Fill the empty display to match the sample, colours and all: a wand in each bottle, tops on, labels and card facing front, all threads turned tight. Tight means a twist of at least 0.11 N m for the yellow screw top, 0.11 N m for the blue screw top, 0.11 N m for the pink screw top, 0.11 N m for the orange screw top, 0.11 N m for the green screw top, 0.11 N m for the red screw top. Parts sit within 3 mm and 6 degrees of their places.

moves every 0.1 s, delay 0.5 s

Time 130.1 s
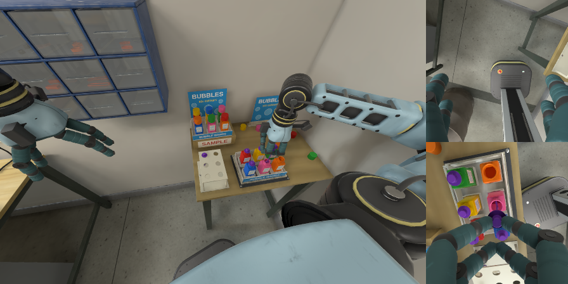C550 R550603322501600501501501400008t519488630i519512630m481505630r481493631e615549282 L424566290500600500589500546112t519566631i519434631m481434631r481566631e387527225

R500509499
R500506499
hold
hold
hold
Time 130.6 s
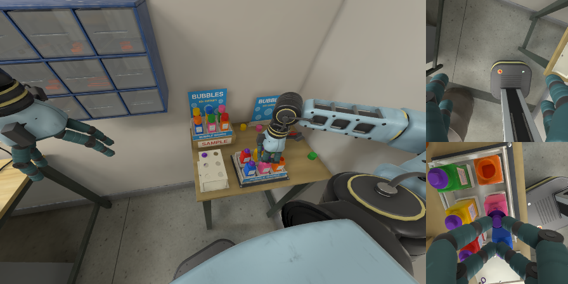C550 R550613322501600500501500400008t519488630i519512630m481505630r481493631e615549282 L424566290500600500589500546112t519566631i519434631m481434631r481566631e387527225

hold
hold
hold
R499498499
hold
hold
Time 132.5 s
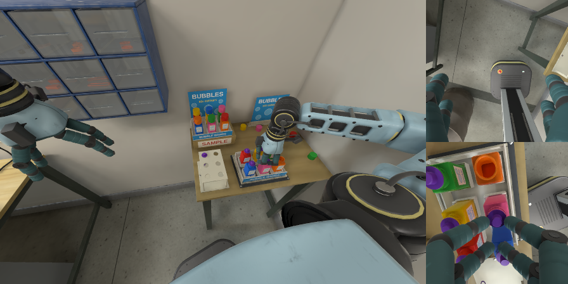C550 R550615322501600501501501400020t519482630i519518631m481513631r481486631e615549283 L424566290500600500589500546112t519566631i519434631m481434631r481566631e387527225

R461481505t500498500
R442490509
R431499511
R425505511e442522565
R424508511500500501500e438519557
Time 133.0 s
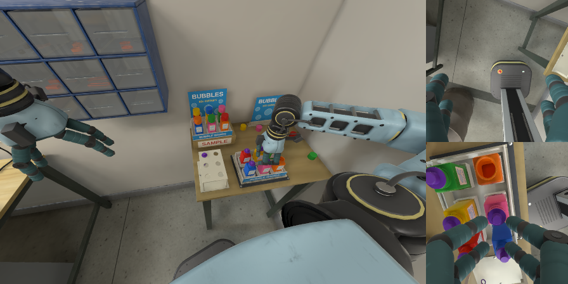C550 R549612322501600501500501400023t519480631i519519631m481519631r481481631e614550284 L424566290500600500589500546112t519566631i519434631m481434631r481566631e387527225

R423508510
R424508510500500501500
R427507510
R433507510
R446506508
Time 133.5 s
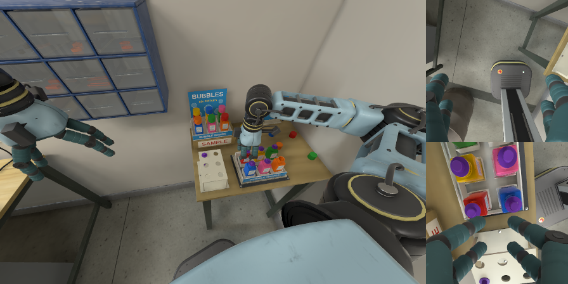C550 R525610326501600500501500400025t519479631i519520631m481521631r481479631e595558308 L424566290500600500589500546112t519566631i519434631m481434631r481566631e387527225

R460504505
R478502503
R490501501
hold
hold
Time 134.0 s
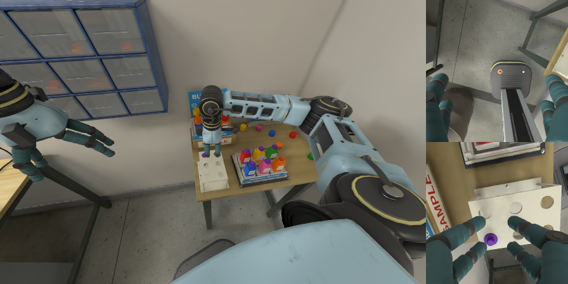C549 R494612337501600499500499400025t519479631i519520631m481521631r481479631e567563328 L423565297500600500589500545112t519566631i519434631m481434631r481566631e386527232

R501500500500500501500
hold
R501499499
R501503499t500503499i500497499m500497499r500504499
R501509500t500506498i500492498m500492498r500509498
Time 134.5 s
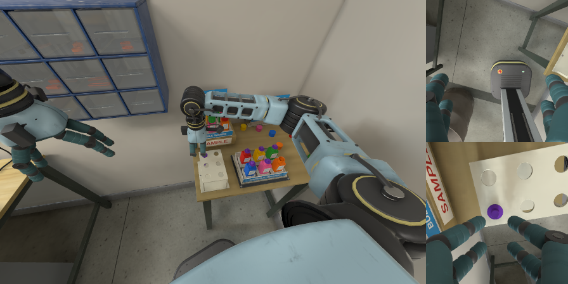C549 R487613339501600500500500400025t519479631i519520631m481521631r481479631e562564329 L424565296500600500589500545112t519566631i519434631m481434631r481566631e386527232

R501515501t500502500i500498500m500498500r500503500
R501518501t500504500i500495499m500494499r500506499
R501515500t500498501i500503501m500503501r500497501
Ri500503501m500503501
Rr500496501
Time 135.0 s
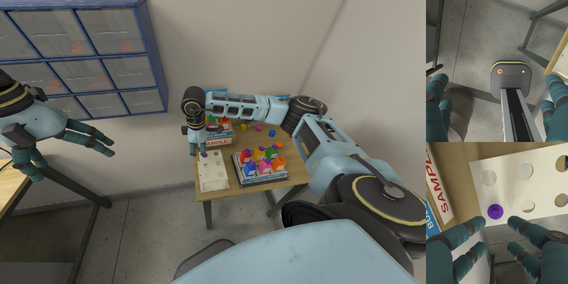C549 R487614339500600500500500400022t519481631i519519630m481520630r481481631e562564329 L423565296500600500589500545112t519566631i519434631m481434631r481566631e386527232

R500501499
Rt500504500i500496500m500496500r500504500
hold
Rt500505500i500496500m500496500r500505500
Rt500505500i500496500m500496500r500505500
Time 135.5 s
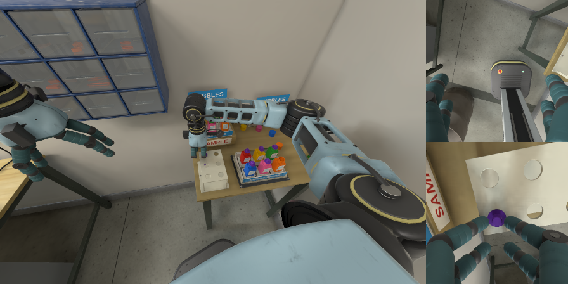C549 R487619339500600499500499400020t519482631i519518630m481518631r481483631e563566328 L423565297500600500589500545112t519566631i519434631m481434631r481566631e386527232

Rt500504500i500496500m500496500r500504500
Rt500499500i500501500m500496500r500505500
Rt500499500m500496500r500505500
Rm500496500r500505500
Rm500496500r500505500
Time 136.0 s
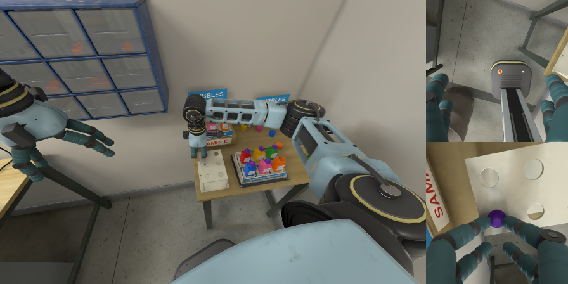C549 R487620339500600500500500400011t519487631i519514631m481514631r481487631e562566328 L423565297500600500589500545112t519566631i519434631m481434631r481566631e386527232

Rm500496500
Rm500496500
Rt500504499i500495499m500496498r500505498
Rt500505500i500496501m500496500r500502500
Rt500501500i500499501
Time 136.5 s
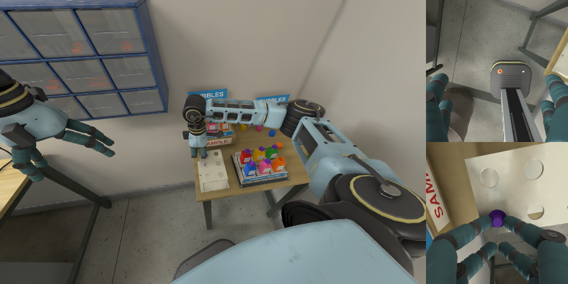C549 R487620339500600500500500400013t519486631i519515631m481509631r481494631e562566328 L423565297500600500589500545112t519566631i519434631m481434631r481566631e386527232

Rt500503498i500496498m500494497r500506497
Rt500506497i500491496m500490495r500511495
Rt500508496i500487494m500486493r500515492
Rm500487493
R501494499m500486493
R501486499r500514493
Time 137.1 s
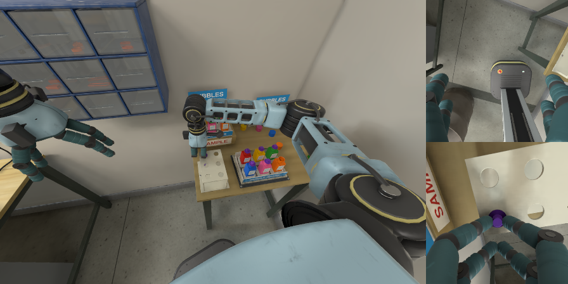C549 R487620339500600500500500400011t519488632i519514632m481507632r481493632e562566328 L423565297500600500589500545112t519566631i519434631m481434631r481566631e386527232

R500475499
R500465499
R500458499
R501455499500500500500
R507455499
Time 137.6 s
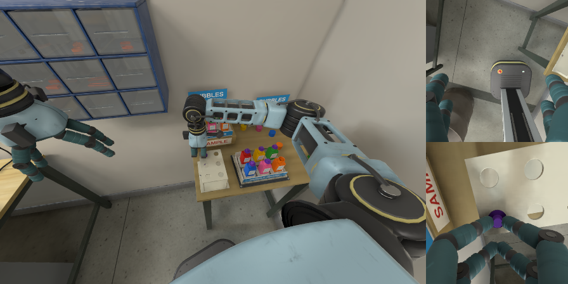C549 R487619339500600500500500400008t519489630i519513631m481506631r481495631e563566328 L423565297500600500589500545112t519566631i519434631m481434631r481566631e386527232

R518456498
R535463496
R553475494
R566486492e559490480
R573492492
